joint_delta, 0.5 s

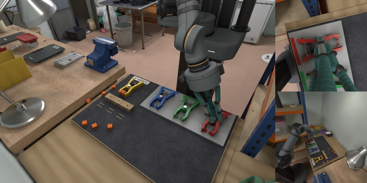R joints 74 -110 47 91 32 37 -125, 442 230 57, 2 45 -89, 88 42 23, 16. Torso joints 762. Base. Camera 902 261 529, -59 -48 -65, -59 81 -7

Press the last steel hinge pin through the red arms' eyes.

R494505502501496502505510 T499 B500500500
